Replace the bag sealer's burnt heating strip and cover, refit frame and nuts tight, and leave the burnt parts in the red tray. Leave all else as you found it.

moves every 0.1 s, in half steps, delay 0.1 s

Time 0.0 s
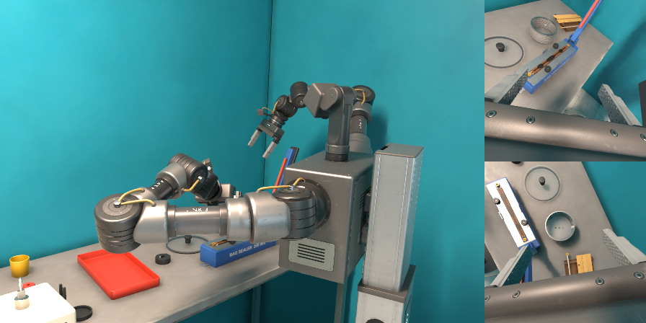C512 R518583680449586495450476583110e616528671 L493607573530551581595486474110e440588467

hold
R500496500 L500496500
R500488500e500490500 L500488500e500488500
R500478500e500478500 L500478500e500478500
R501466499e500464500 L500466500e500466500
R501458499e500456500 L501456499e500458500
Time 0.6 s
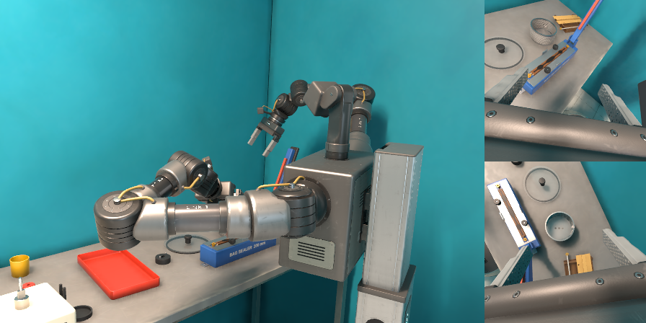C512 R518580680449586495450476583110e616524671 L493604573530551581595486474110e440583467

R500448500e500450497 L501448499e500450500
R500446500e500450497 L500446500e500448500
R500446500e500452497 L500448500e500448500
R500452500e500456500 L500452500e500454500
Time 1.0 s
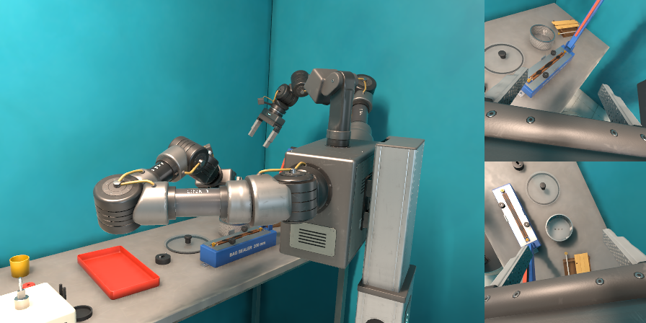C512 R518571680449586495450476583110e616516670 L493595573530550581595486474110e440575467

R500458500e500458500 L500458500e500458500
R500458500e500458500 L500458500e500458500
R500458500e500458500 L500460500e500460500
R500460500e501460501 L500460500e500460500
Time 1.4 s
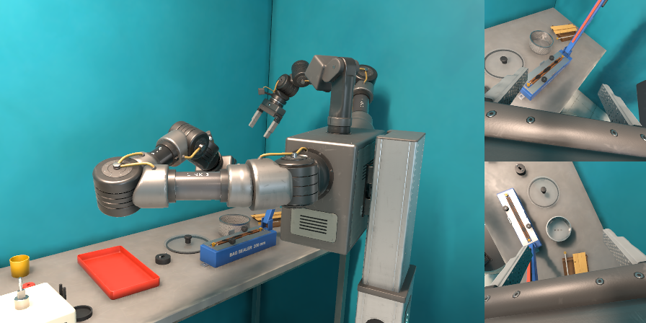C512 R518562680449586495450476583110e616507670 L493585573530551581595486474110e440566467

R501460499e500458500 L500458500e500458500
R500460500e500458500 L500458500e500458500
R500456500e500458500 L500458500e500458500
R500458500e499460501 L500460500e500460500
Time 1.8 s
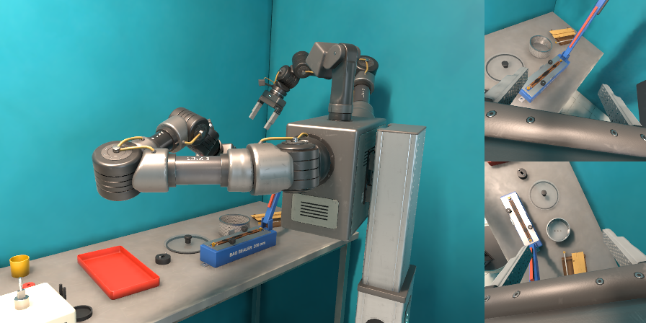C512 R518553680449586495450476583110e616499670 L493577573530551581595486474110e440558467

R500458500e500458500 L500458500e500460500
R500460500e500458500 L501460499e500460500
R501458499e500458500 L501458499e500458500
R501458499e500458500 L500458500e501458499
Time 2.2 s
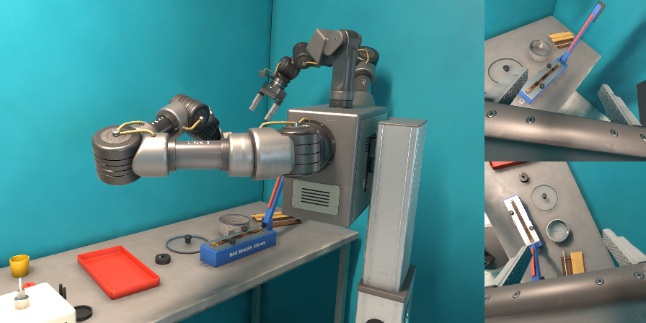C512 R518545680449586495450476583110e616490670 L493568573530551581595486474110e440549467

R500458500e500458500 L500456500e500458500
R500460500e499458501 L500460500e500460500
R500462500e500460503 L500464500e501462499
R500470500e500464506 L500470500e501468499
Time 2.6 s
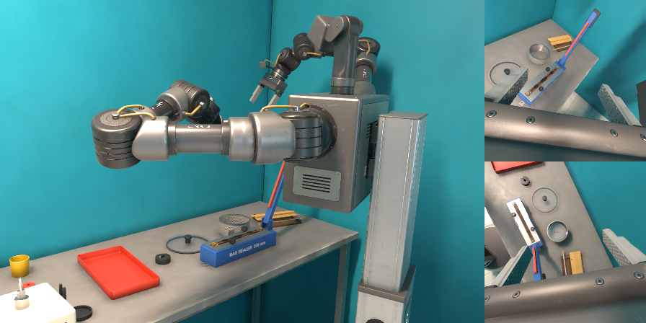C512 R518536680449586495450476583110e616482670 L493560573530550581595486474110e440541467

R500480500e500476503 L500480500
hold
hold
hold
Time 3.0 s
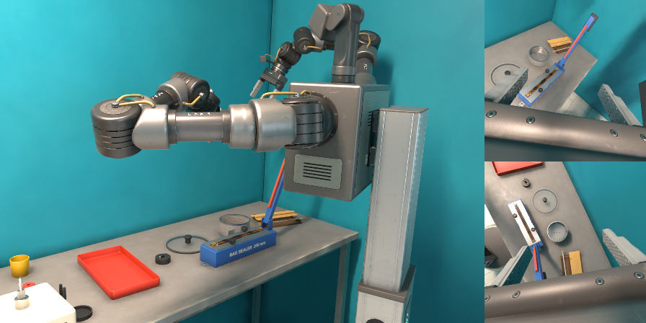C512 R518532680449586495450476583110e616477671 L493556573530551581595486474110e440536467

hold
hold
B502500501
B511500503
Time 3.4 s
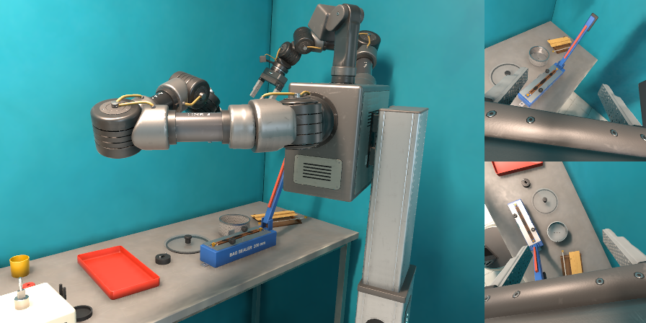C512 R518532680449586495450476583110e616477671 L493555573530551581595486474110e440536467

B526500508
B538500512
B539501513
L486504504 B530500510
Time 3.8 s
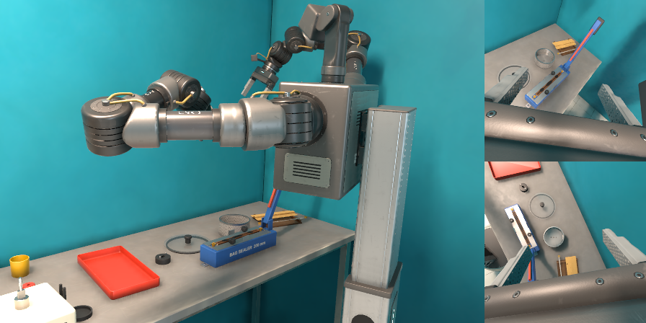C512 R506532683449586494449475582110e606477676 L483555576528551582596486476110e433536469

hold
hold
hold
hold
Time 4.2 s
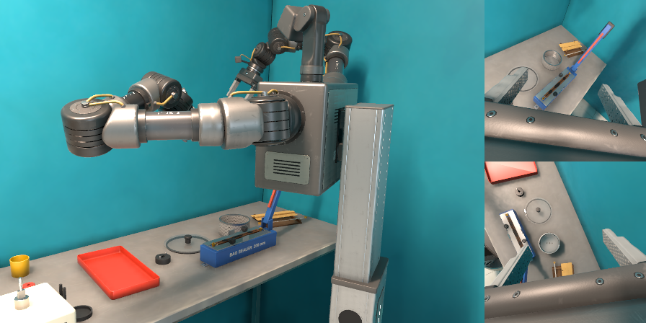C512 R496533686450587493447476582110e597477680 L474556578527551582596485477110e427536470

hold
hold
hold
hold
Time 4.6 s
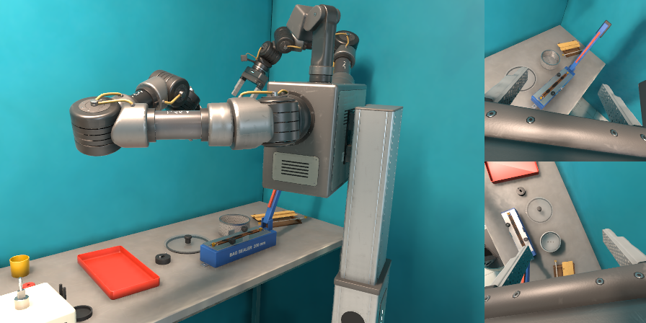C512 R498532685450586493448476582110e597477679 L477556578527551582596486477110e428536470

hold
hold
R508498500499502501460 L506504500497502503487
R518508516490518499460 L496534510485510511500
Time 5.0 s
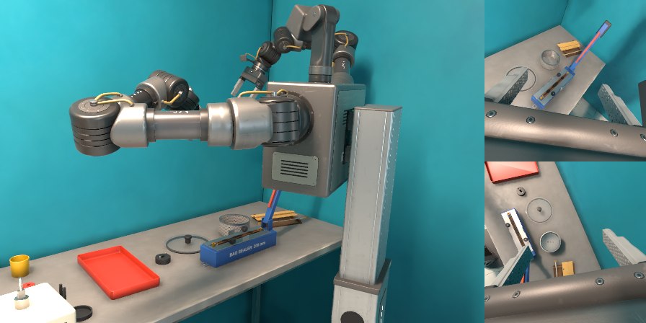C512 R499531684449586493448475582110e597477680 L478555577527551582596486477110e428536470

R540516533482538500460 L494568519469520520500
R575528545469560499460 L492604515449528533500
R599542548456576498461 L487628502439530542500
R598562537445586499500 L471634482440526543500e502456606
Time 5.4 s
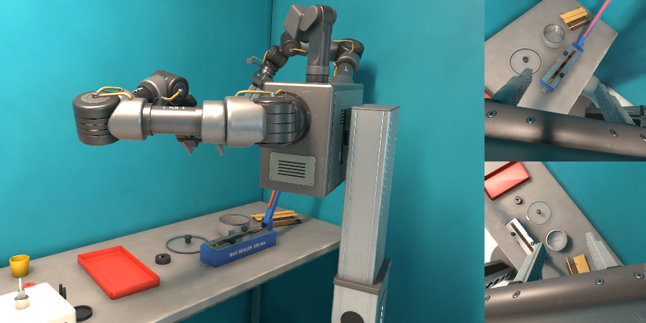C512 R509536691448585495476490596056e605484682 L475571580528574562593495465097e426532482

R580578518439586496500 L451628465448516537500e506464575
R549588496439580491500e536614526 L438616450463502526500e502494528
R524588479440572486500e523568510 L439602445480490517500e497520492
R503594460438570482500e506560511 L448598438495478506500e495550445
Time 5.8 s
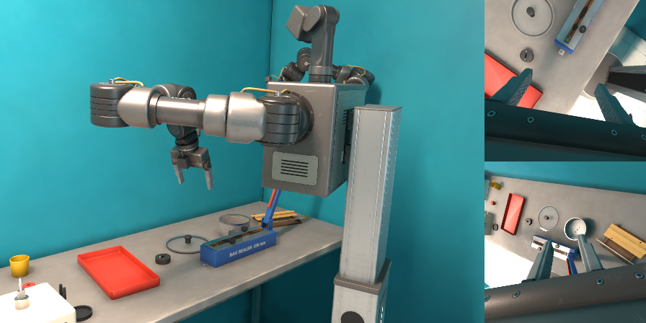C512 R524552694447584490532531589038e618509688 L467596573513593533590503457097e427527498

R488600444435572477500e481572521 L461596430507466498500e500574406
R480592442443564476500e450612535 L477576439511466494500
R477572450458548478500 L489548461511472494500
R475548462472534480500e436582526 L496522480508482494500
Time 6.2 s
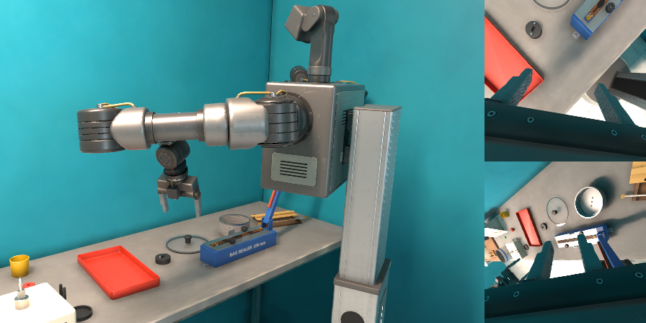C512 R521570684452585478571552547038e614525692 L459613560507592538597502477097e426540483

R474542463475528480500e448534516 L499516486507484495500
R473542458476532479500e454518513 L499512486505486497500
R466548445476538473500e439516515 L501508487
R458552439477544469500e422516516
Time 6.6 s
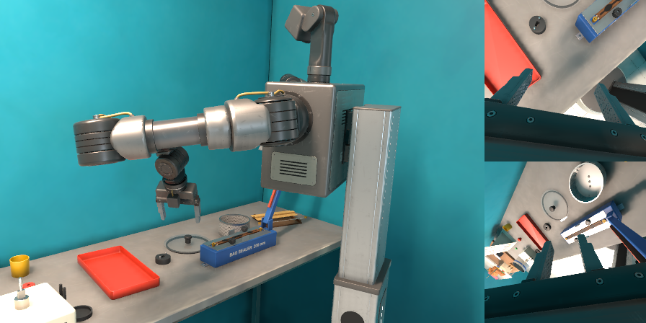C512 R515580676458587473586547520038e603538696 L459617558505590543599500488097e428545474

R449558433477552463500e403508515
R442566424478564459500e377512511
R444574421485576454500e364502505
R456586423494588449500e357494495
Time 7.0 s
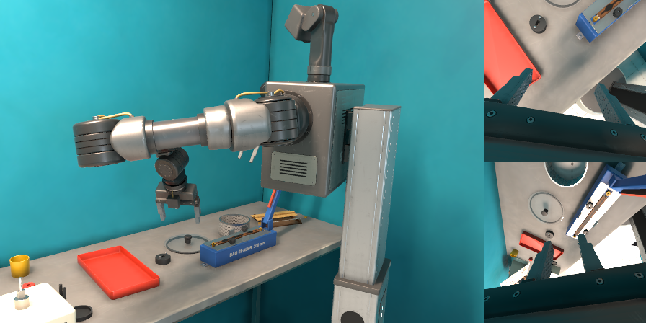C512 R503594659474593474594518470038e576540699 L459617558505590543599500488097e428546473

R474592436502594453500e365484487
R487598446506598457500e374476479
R502606456507600466500e388478472
R516616464508604473500e398486468
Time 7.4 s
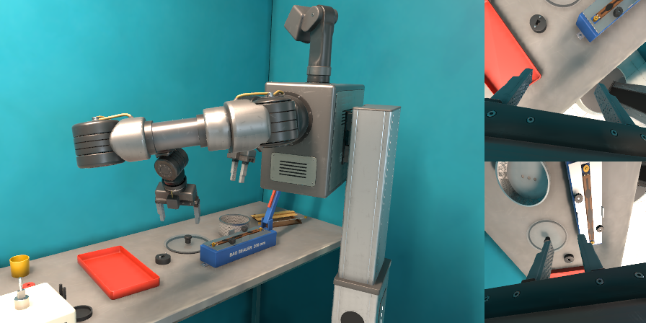C512 R499611649488598487564497423038e555538697 L459617557505590543599500488097e428546474

R529620470509604478500e422518470 L501500501
R541616475509598484500
R543598479506582487500
R537574485504560493500
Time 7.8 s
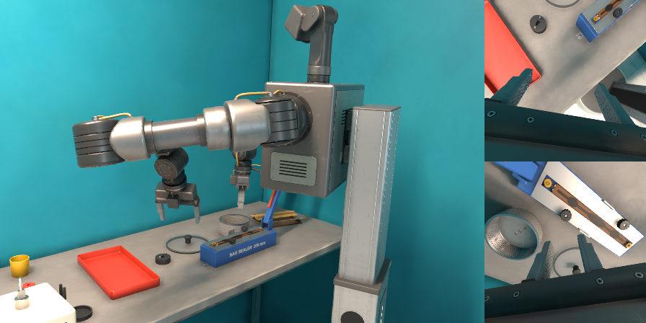C512 R505635643498600498499498400038e538541691 L459617557505590543599500488097e428546474

R524544492503536497500
R512520495
hold
R500498500500500500500
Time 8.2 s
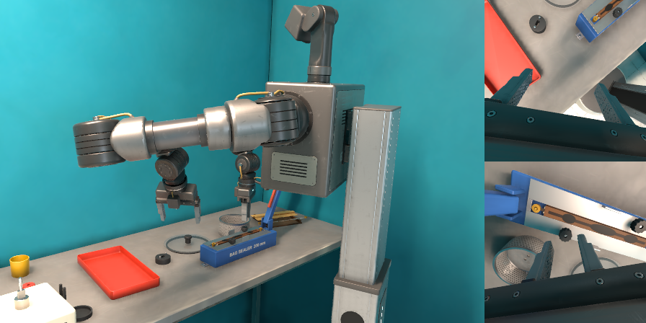C512 R509643641500600500477500403038e537549689 L459617558505590543599500488097e428546474

hold
R500504500
R497526503
R495550503
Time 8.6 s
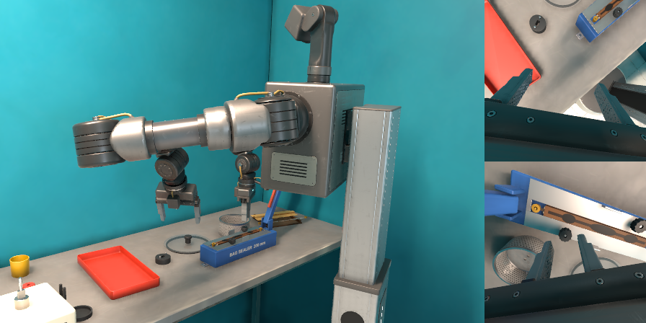C512 R509643641500600500477500403038e537550689 L459617557505590543599500488097e428546474

R496552502
R499538501
R500520500
R500510500500500500462
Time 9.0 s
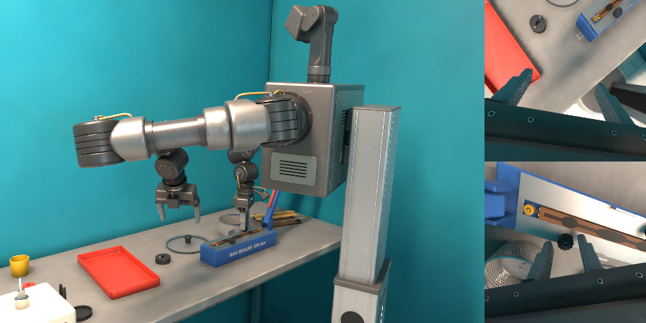C512 R508653642500600500477500403038e537556687 L459617557505590543599500488097e428546474

hold
R500500500
hold
hold
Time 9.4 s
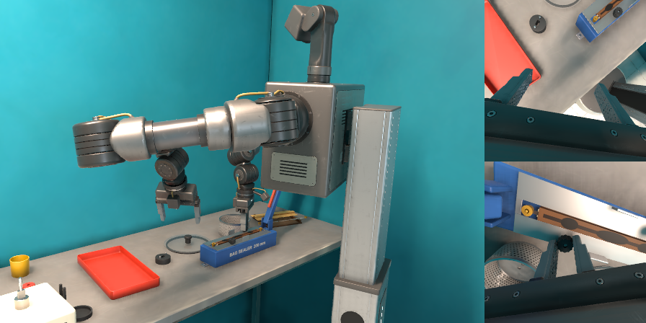C512 R508653642500600500477500403024e537557687 L459617557505590543599500488097e428546474

hold
R501500501500450500500e494490500
R501500501500400500500
R501500501500374500500
R501500501500372500500e490486499
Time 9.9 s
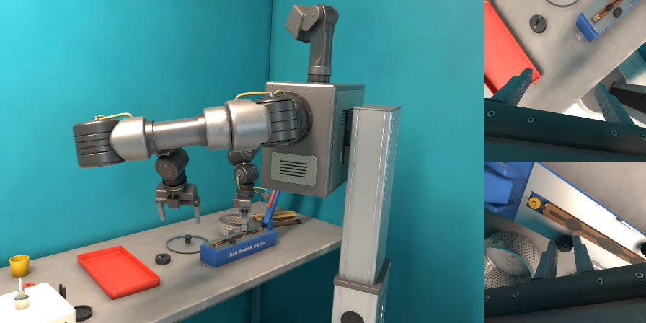C512 R508653641500600500509500400024e537555687 L459617557505590543599500488097e428546474

R501500501500372500500
R501500501500374500500
R501500501500374500500e493488499
R501500501500372500500
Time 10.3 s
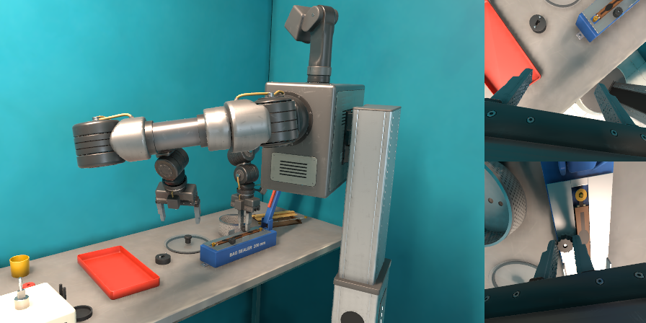C512 R508653641500600500583500444024e535553687 L459617557505590543599500488097e428546474

R500500503500372500500
R500500503500374500500e489482498
R500500503500372500500
R500500503500372500500
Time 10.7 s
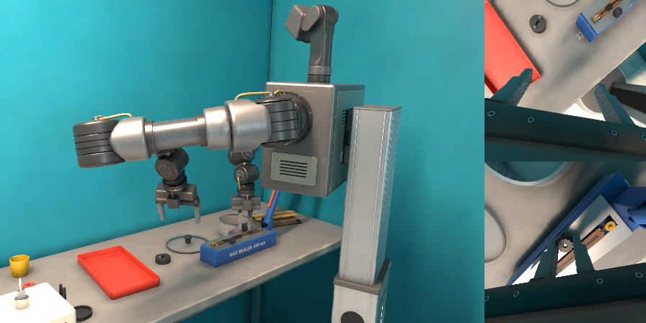C512 R508653641500600500596500530024e533551687 L459617557505590543599500488097e428546474

R500500503500372500500
R499500501500372500500e490488496
R499500501500374500500
R499500501500372500500e501500501
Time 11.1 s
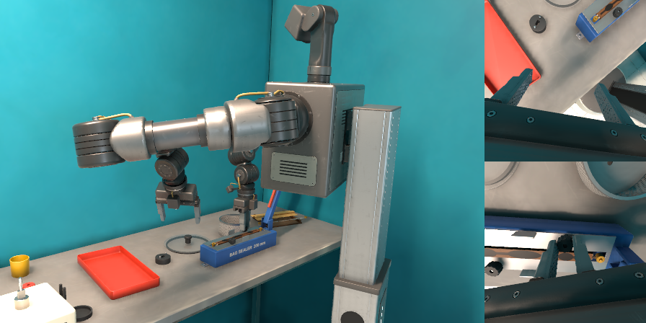C512 R508653641500600500537500593024e531548686 L459617557505590543599500488097e428546474

R499500501500372500500
R499500501500372500500
R499498501500372500500
R500498500500372500500e504504501
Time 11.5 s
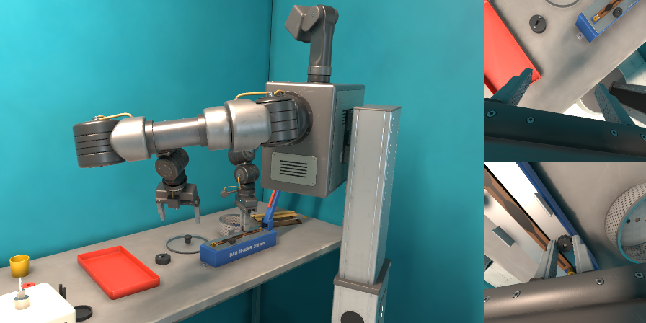C512 R508653642500600500450500587024e531548686 L459617557505590543599500488097e428546474

R500498500500372500500
R500498500500374500500
R500498500500374500500
R500498500500380500510
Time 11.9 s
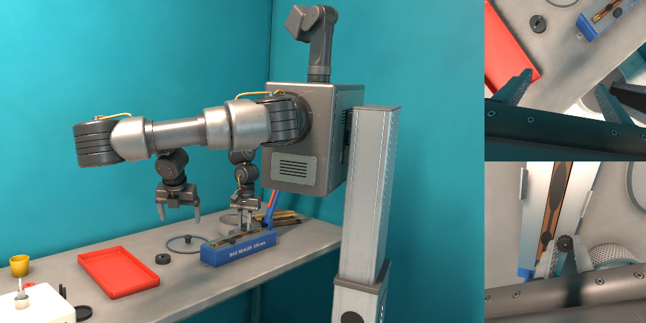C512 R508653642500600500401500516024e531548686 L459617558505590543599500488097e428546474

R500498500500422500508
R500498500500468500500
hold
R501500499500508500500e497496500
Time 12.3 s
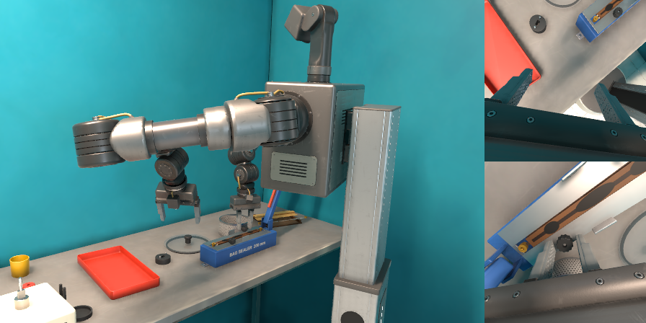C512 R508653642500600500408500460032e530546686 L459617557505590543599500488097e428546474

R500502500500550500500
R500500500500596500500
R501500501500622500500
R500500500500626500500e509512502
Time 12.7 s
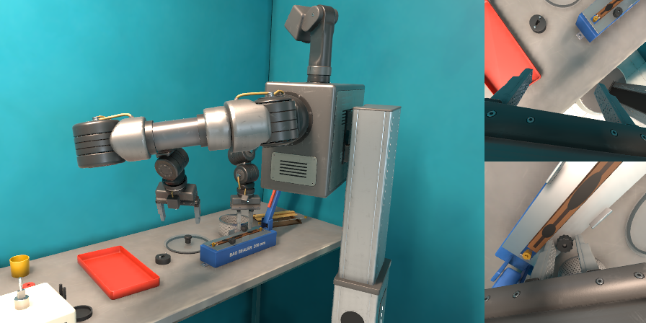C512 R508653642500600500400500492032e531547686 L459617557505590543599500488097e428546474

R500500500500626500500
R500500500500628500500
R500500500500626500500e509510502
R500500500500628500500
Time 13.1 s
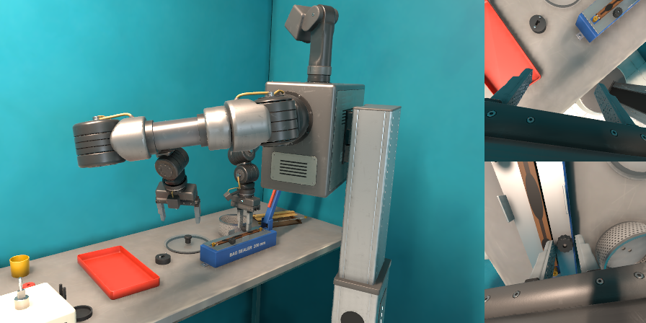C512 R508653642500600500431500572032e533550687 L459617557505590543599500488097e428546474

R500500500501626501500
R501500501500626500500e506510500
R501500499500628500500
R500500500500628500500
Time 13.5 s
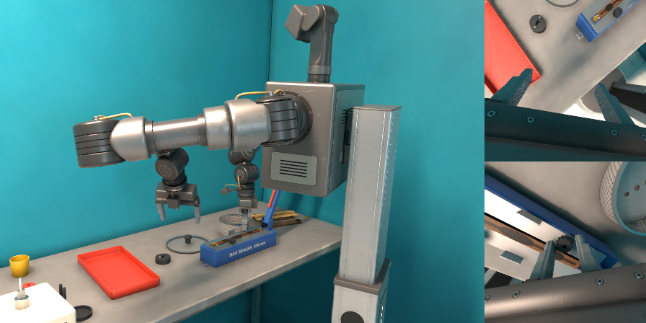C512 R508653642500600500512500599032e534552687 L459617557505590543599500488097e428546474

R501500499500628500500
R500500500500628500500
R500500500500628500500e503506500
R500500500500626500500
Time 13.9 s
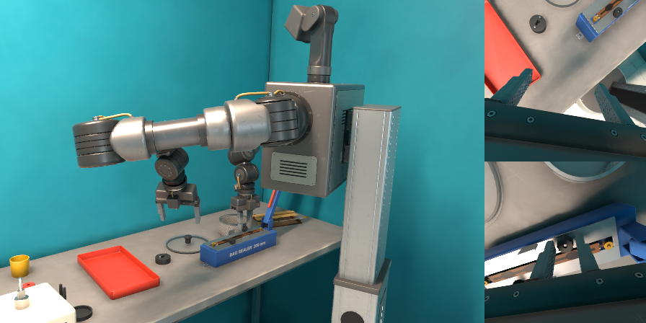C512 R508653642500600500585500552032e536555687 L459617557505590543599500488097e428546474

R500500500500628500500
R500500500500626500500
R500500500500626500500
R500500500500626500500e503506500
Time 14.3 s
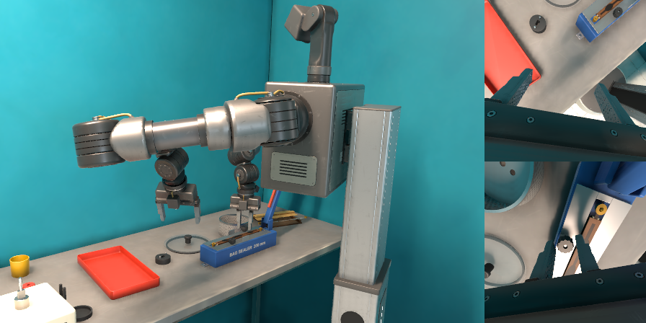C512 R508653642500600500594500466032e538557687 L459617557505590543599500488097e428546474

R501500499500628500500
R499498499500626500500
R501500499499628499500
R500500500499620499468
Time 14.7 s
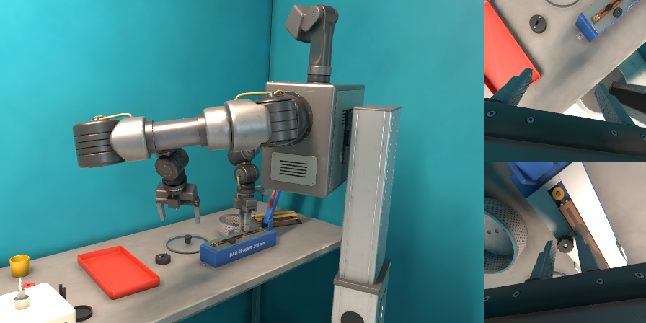C512 R508653642500600500522500403032e540559687 L459617557505590543599500488097e428546474

R500500500500578500500e503504500
R500498500500532500500
hold
hold
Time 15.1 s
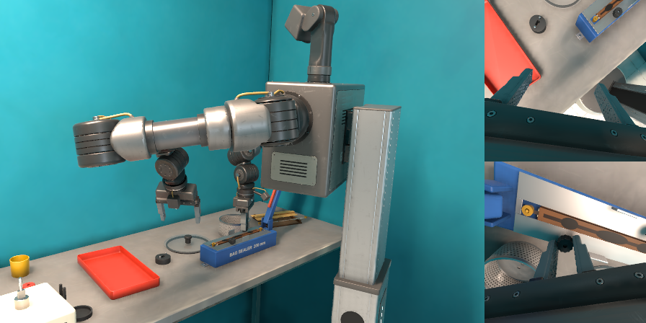C512 R508653642500600499477499403024e540560687 L459617557505590543599500488097e428546474

hold
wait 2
R501500501500450500500
R501500501500400500500
R501500501500374500500e490486499
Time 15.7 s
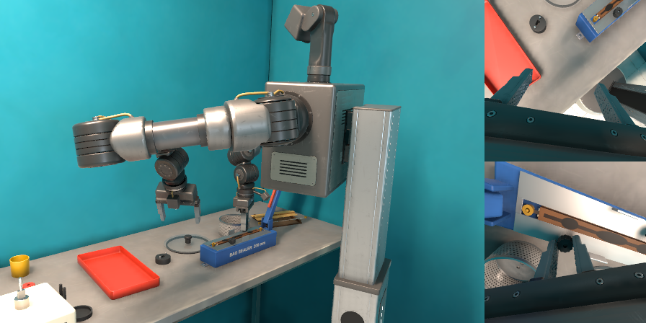C512 R508653642500600499487499401024e540560687 L459617557505590543599500488097e428546474

R501498501500372500500
R501498501500372500500
R501498501500372500500
R501498501500372500500e490486499
